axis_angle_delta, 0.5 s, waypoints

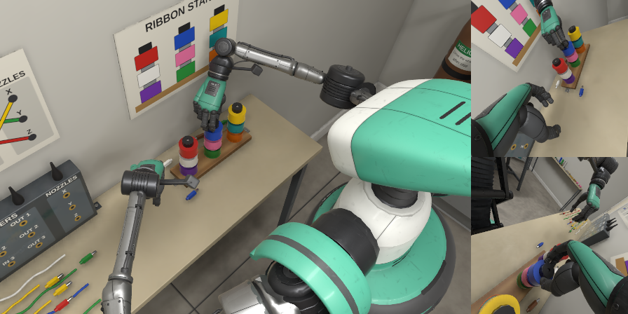R 542 -94 162, 1 1 -100, -39 92 0, 28, tips 15 25 124, 24 68 125, 6 67 125, -10 40 66, -21 39 60. L 452 184 188, 1 0 -100, -76 65 -1, 47, tips 15 -16 124, 24 -77 125, 6 -78 126, -10 -41 66, -21 -39 59. Base. Camera -38 485 1081, 39 -46 -80, -71 -70 7

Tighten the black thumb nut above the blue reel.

right position: -0.1 0.0 0.0; rotation: -0.01 0.01 -1.00 36.1; gripper: 1.0; thumb: 0.1 1.8 -0.4; index: -0.1 -0.8 -0.2; middle: 0.0 -0.8 -0.3; ring: 0.0 0.0 -0.6; little: 0.1 0.0 -0.4
left position: -0.1 0.0 0.0; gripper: 4.6; thumb: 0.1 0.0 0.0; index: 0.0 0.0 0.0; middle: 0.0 0.1 0.0; ring: 0.0 0.0 0.0; little: 0.0 0.0 0.0
base: 0.0 0.0 0.0
